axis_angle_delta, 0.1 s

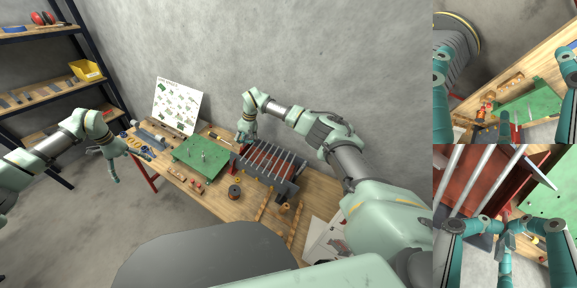R 612 -238 984, 1 1 -100, 62 78 2, 5, tips 0 -10 132, 9 6 132, -8 5 132. L 555 293 989, -2 -17 -99, 86 51 -10, 142, tips 0 82 146, 71 -41 146, -71 -41 147. Base. Camera 108 -12 1522, 68 -12 -72, -16 -99 0

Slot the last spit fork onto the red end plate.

right position: -0.1 0.0 0.0; rotation: -0.46 0.76 -0.46 0.2; gripper: 0.1; thumb: 0.0 1.1 -0.7; index: -1.8 -0.9 -1.6; middle: 1.7 -1.0 -1.5
left position: 0.0 0.0 0.0; rotation: 0.97 0.25 -0.02 0.1; gripper: 14.1; thumb: 0.0 -0.7 0.0; index: -0.5 0.3 0.0; middle: 0.4 0.3 -0.1
base: 0.0 0.0 0.0
